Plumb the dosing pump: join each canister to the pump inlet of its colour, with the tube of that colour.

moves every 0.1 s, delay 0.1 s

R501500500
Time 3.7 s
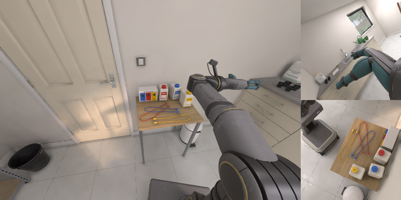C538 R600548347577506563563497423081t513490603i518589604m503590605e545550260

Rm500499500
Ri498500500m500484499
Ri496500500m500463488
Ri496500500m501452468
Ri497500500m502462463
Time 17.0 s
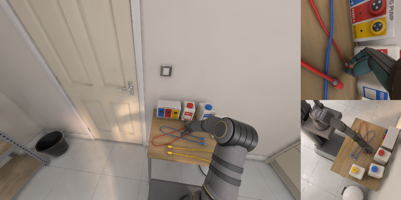C538 R577670378549586513477499597002t513528604i513549606m505537557e565569297

Rm500500498
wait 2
R500499499m500500498
R500496499
R499490499
R499484499t503521491i504478490m500501499
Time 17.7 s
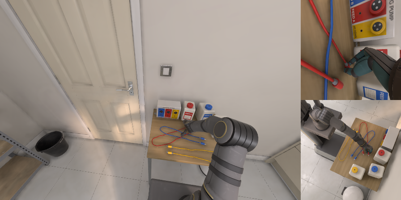C538 R577670378549587512477500597002t513528604i514549606m506537554e564569296

R497480499t502514495i502485494m500501499
R495479500500499500500t502511497i502488496
R489478502500493500500
R484479505500485500500
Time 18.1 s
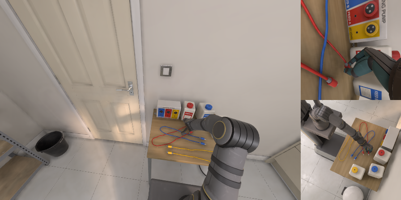C538 R576664378549587512476500597004t513528604i513549606m506538553e561565294

R478480507500479500500t501512496
R475482509499476500500
R472485509499475500500
R470488508500474500500
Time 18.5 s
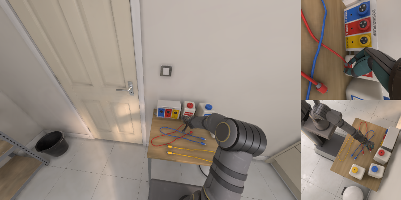C538 R570658380546587521459500591004t513528604i514550606m506538553e561562290

R469491506500474501500
R469494505500475501500
R469498505500475501500t502513496i502486495
R468501504500475500500t501512496i501487495
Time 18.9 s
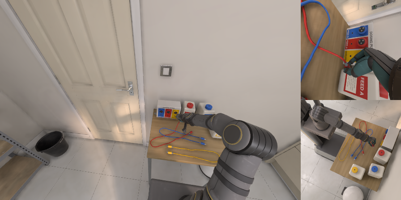C538 R559655382538587532434500576004t513528604i514550606m506538553e566563289

R469503504500475501500t502512496
R470505504500474501500i501488496
R472507505500474501500
R474510506500474500500
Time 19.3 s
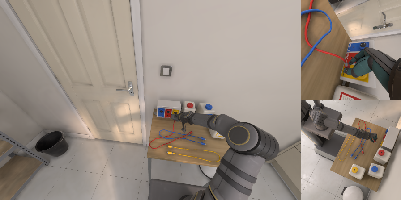C538 R549656384527587541416500554004t513527604i513549606m506538553e572568290

R476512508500475500500e509523518
R478513510500475500500e506525520
R482513511500478501500e503525520
R486511511500482501500
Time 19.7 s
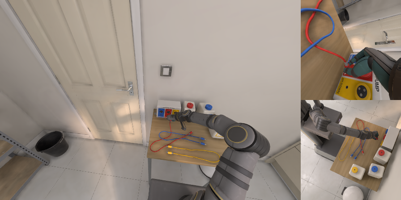C538 R540659387514587547404501528004t514528604i513550606m506538553e576575295

R491507508500488501500t501513496i503486495
Rt500512497i502487496
R499501502
hold
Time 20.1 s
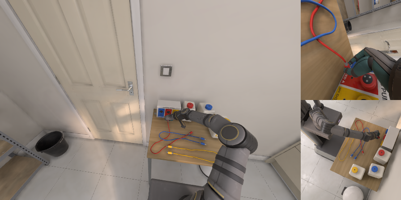C538 R536662390506587549401500512004t514528604i514550606m506538553e576581300

Rt501512496
hold
hold
R501499503502500499500
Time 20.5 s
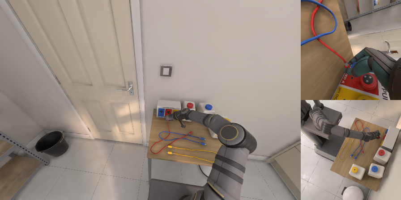C538 R536662390505587549401500512004t513527605i513550606m506538553e576582300

R501499507
R502499510503501499500
R502499510
R501499509502501500500
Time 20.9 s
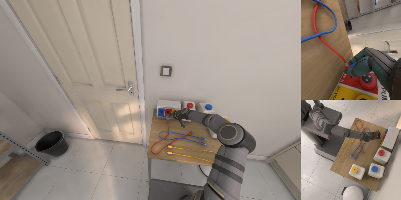C538 R537662392506586550401500512004t513527605i513550606m506538553e576582301

R501499508
R501499507
R501499507
R501499506
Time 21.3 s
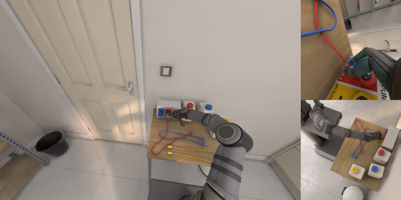C538 R537662394507585552401500513004t513527605i513550606m506538553e575584302

R501500506
R501500505
R501499505
R501499503
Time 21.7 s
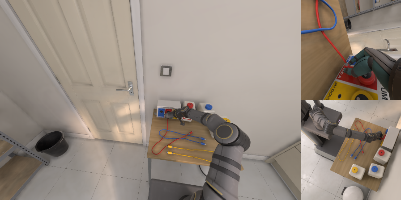C538 R537662396507585552401500513004t513527605i513550606m506538553e575585303

Rt500513496i502486495
Rt500516495i503484494
Rt500518493i503481492
Rt500520492i504479491
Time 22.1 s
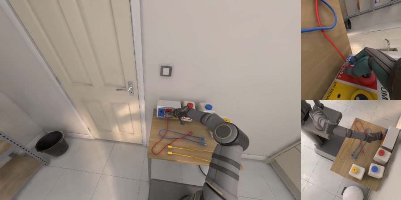C538 R537662397506585552401500512004t514528605i513550606m506538553e575585304

Rt501522490i502477489
Rt501525489i498476488
hold
Rt502524490i504476488
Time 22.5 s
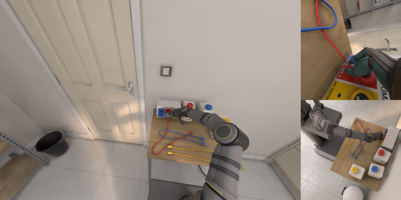C538 R537662397507585552401500513003t514528604i514549606m506538553e574585304

hold
hold
R502501503
R503501505
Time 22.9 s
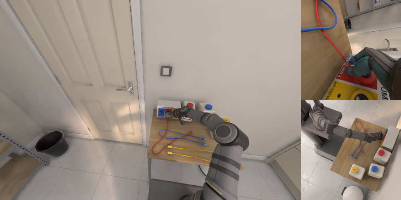C538 R537662397507585552401500513003t514528604i514549606m506538553e575585304

R503501506
R503500507
R504498507
R504497507
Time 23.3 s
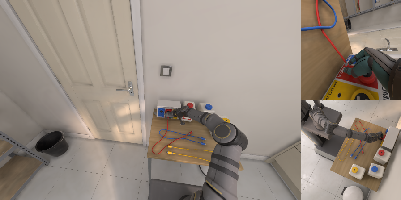C538 R537662398506586551401500512003t515528604i514549606m506538553e574586305

R503497505
hold
R502499503
R502500501
